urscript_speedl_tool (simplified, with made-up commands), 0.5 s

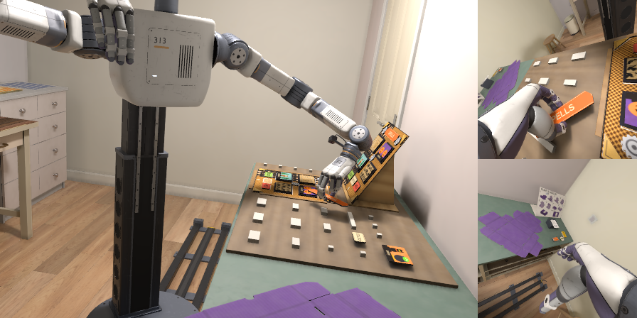R -228 39 806, 0 100 0, 52 0 -86, 96, tips 15 -12 123, 21 106 124, 4 106 125, -13 107 122, -28 104 102. L 350 452 1308, 0 100 0, 79 0 61, 29, tips 15 -25 124, 24 -69 125, 6 -70 125, -10 -41 63, -21 -39 57. Base. Camera 517, 3 26 96, 99 -10 0

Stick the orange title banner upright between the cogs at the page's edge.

right: speedl(in_tool([0.000, 0.000, 0.000, 0.00, 0.00, 0.00]), a=5)
right: rq_move(0)
right: set_thumb([0.000, 0.000, 0.000])
right: set_index([0.000, 0.000, 0.000])
right: set_middle([0.000, 0.000, 0.000])
right: set_ring([0.000, 0.000, 0.000])
right: set_little([0.000, 0.000, 0.000])
left: speedl(in_tool([0.121, 0.033, -0.001, 0.00, 0.00, -1.10]), a=5)
left: rq_move(217)
left: set_thumb([0.000, 0.000, 0.000])
left: set_index([0.000, 0.000, 0.000])
left: set_middle([0.000, 0.000, 0.000])
left: set_ring([0.000, 0.000, 0.000])
left: set_little([0.000, 0.000, 0.000])
set_base([0.000, 0.000, 0.000])
